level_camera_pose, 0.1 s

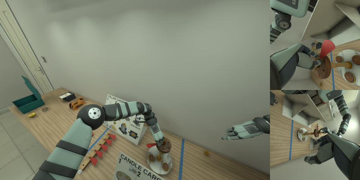R 464 427 261, -8 93 36, -98 -1 -20, 33, tips 13 7 104, 13 71 105, 5 36 62, -9 34 55. L 135 520 286, 36 93 -3, -23 12 97, 1, tips 14 -30 104, 15 -48 105, 5 -38 53, -8 -36 47. Base. Camera 748, 0 51 86, 100 0 0
R616607315492593536402499480033t500500500i500500500m500500500r500500500 L534630322536593497477512597001t500500500i500500500m500500500r500500500 B500500500

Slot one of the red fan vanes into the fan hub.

R616607315492593536402499480034t500499500r501500499 L534630322536593497477512597002t500502500i500498500
